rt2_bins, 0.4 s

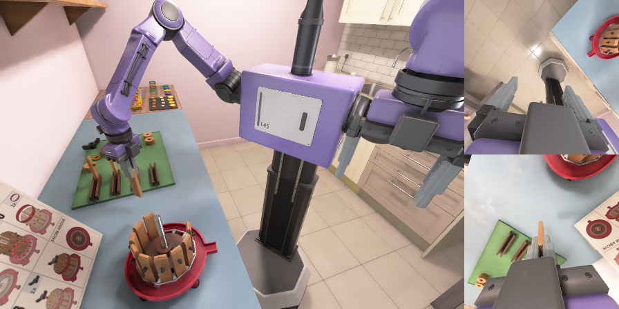R 470 -347 1039, 0 -1 -100, 96 26 0, 11. L 389 259 1267, 0 0 -100, 0 -100 0, 94. Base. Camera 710 216 1468, -68 -48 -56, -59 81 2

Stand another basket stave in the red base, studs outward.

0 133 200 135 127 127 185 254 128 128 128 128 128 128 0 128 128 128
